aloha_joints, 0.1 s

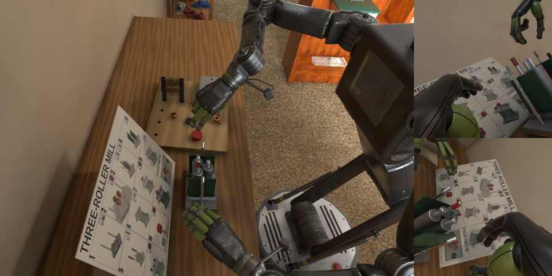R joints 89 38 -92 111 42 -55 38, 551 -58 209, 40 -8 -91, 68 70 24, 36, tips 15 22 125, 24 72 126, 6 73 126, -10 40 66, -21 39 59. L joints 27 39 -26 72 139 -46 -90, 581 207 106, 44 -67 -60, -42 43 -80, 96, tips 15 12 123, 21 -106 124, 4 -106 125, -13 -107 122, -28 -104 102. Torso joints 446. Base. Camera 668 555 839, -14 -65 -74, -99 16 5
[0.474, 0.688, -0.451, 1.258, 2.418, -0.802, -1.562, 1.00, 0.015, 0.012, 0.123, 0.021, -0.106, 0.124, 0.004, -0.106, 0.125, -0.013, -0.107, 0.122, -0.028, -0.104, 0.102, 1.558, 0.669, -1.606, 1.935, 0.738, -0.953, 0.670, 0.38, 0.015, 0.022, 0.125, 0.024, 0.072, 0.126, 0.006, 0.073, 0.126, -0.010, 0.040, 0.066, -0.021, 0.039, 0.059, 0.446, 0.000, 0.000, 0.000]

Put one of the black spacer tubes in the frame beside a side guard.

[0.475, 0.688, -0.451, 1.258, 2.418, -0.802, -1.562, 1.00, 0.015, 0.012, 0.123, 0.021, -0.106, 0.124, 0.004, -0.106, 0.125, -0.013, -0.107, 0.122, -0.028, -0.104, 0.102, 1.557, 0.758, -1.598, 1.952, 0.756, -0.990, 0.743, 0.34, 0.015, 0.024, 0.123, 0.024, 0.068, 0.125, 0.006, 0.069, 0.125, -0.010, 0.040, 0.066, -0.021, 0.040, 0.059, 0.446, 0.000, 0.000, 0.000]
